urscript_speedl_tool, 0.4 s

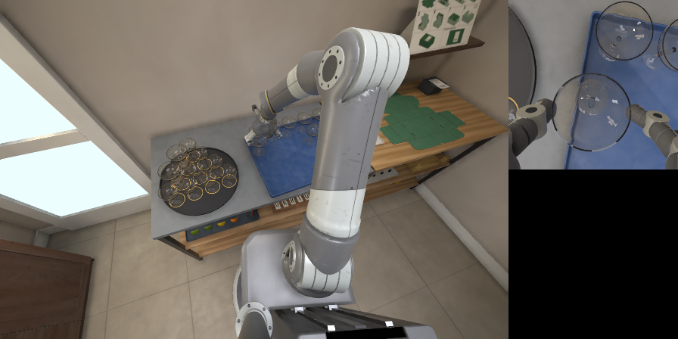R 29 686 633, -13 96 23, 88 0 48, 83, tips 0 -56 176, 30 109 170, 0 50 178, -30 106 171. Camera 859, 0 84 55, 100 0 0

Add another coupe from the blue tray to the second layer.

speedl(in_tool([0.022, -0.177, -0.134, 0.13, -0.01, -0.49]), a=5)
rq_move(140)
set_thumb([0.000, 0.000, 0.000])
set_index([0.000, 0.000, 0.000])
set_middle([0.000, 0.000, 0.000])
set_ring([0.000, 0.000, 0.000])
